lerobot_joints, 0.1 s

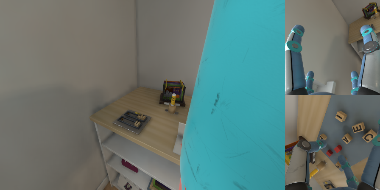R joints -52 -2 73 117 -118 66 26, -88 -650 127, 36 -48 -80, 26 88 -40, 36, tips 0 -24 123, 96 0 108, 0 25 123, -94 0 110. L joints 11 42 20 115 -64 72 -128, 409 291 410, 36 -93 -7, -92 -37 11, 126, tips 0 73 123, 73 0 123, 0 -73 123, -73 0 123. Torso joints 608. Base. Head -59 25. Camera 123 -79 375, 47 -78 -42, -86 -51 0
{"right_j1.pos": -51.5, "right_j2.pos": -1.6, "right_j3.pos": 73.0, "right_j4.pos": 117.3, "right_j5.pos": -117.8, "right_j6.pos": 66.1, "right_j7.pos": 25.6, "right_grip.pos": 28, "right_thumb_x.pos": 0.0, "right_thumb_y.pos": -24.5, "right_thumb_z.pos": 123.2, "right_index_x.pos": 96.3, "right_index_y.pos": 0.0, "right_index_z.pos": 108.2, "right_middle_x.pos": 0.0, "right_middle_y.pos": 24.6, "right_middle_z.pos": 123.2, "right_ring_x.pos": -94.3, "right_ring_y.pos": 0.0, "right_ring_z.pos": 110.3, "left_j1.pos": 10.7, "left_j2.pos": 41.7, "left_j3.pos": 20.2, "left_j4.pos": 114.7, "left_j5.pos": -64.2, "left_j6.pos": 72.4, "left_j7.pos": -127.5, "left_grip.pos": 100, "left_thumb_x.pos": 0.0, "left_thumb_y.pos": 72.7, "left_thumb_z.pos": 123.1, "left_index_x.pos": 72.8, "left_index_y.pos": 0.0, "left_index_z.pos": 123.1, "left_middle_x.pos": 0.0, "left_middle_y.pos": -72.8, "left_middle_z.pos": 123.1, "left_ring_x.pos": -72.8, "left_ring_y.pos": 0.0, "left_ring_z.pos": 123.1, "t1.pos": 608.1, "forward.pos": 0.0, "left.pos": 0.0, "turn_left.pos": 0.0, "pan.pos": -59.0, "tilt.pos": 25.0}

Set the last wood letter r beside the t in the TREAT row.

{"right_j1.pos": -52.1, "right_j2.pos": 4.0, "right_j3.pos": 73.9, "right_j4.pos": 111.1, "right_j5.pos": -122.7, "right_j6.pos": 80.2, "right_j7.pos": 28.8, "right_grip.pos": 28, "right_thumb_x.pos": 0.0, "right_thumb_y.pos": -23.7, "right_thumb_z.pos": 123.3, "right_index_x.pos": 95.4, "right_index_y.pos": 0.0, "right_index_z.pos": 108.9, "right_middle_x.pos": 0.0, "right_middle_y.pos": 24.0, "right_middle_z.pos": 123.3, "right_ring_x.pos": -97.1, "right_ring_y.pos": 0.0, "right_ring_z.pos": 107.5, "left_j1.pos": 10.7, "left_j2.pos": 41.7, "left_j3.pos": 20.1, "left_j4.pos": 114.7, "left_j5.pos": -64.3, "left_j6.pos": 72.3, "left_j7.pos": -127.5, "left_grip.pos": 100, "left_thumb_x.pos": 0.0, "left_thumb_y.pos": 72.7, "left_thumb_z.pos": 123.1, "left_index_x.pos": 72.8, "left_index_y.pos": 0.0, "left_index_z.pos": 123.1, "left_middle_x.pos": 0.0, "left_middle_y.pos": -72.8, "left_middle_z.pos": 123.1, "left_ring_x.pos": -72.8, "left_ring_y.pos": 0.0, "left_ring_z.pos": 123.1, "t1.pos": 608.2, "forward.pos": 0.0, "left.pos": -0.1, "turn_left.pos": 0.0, "pan.pos": -59.0, "tilt.pos": 25.0}
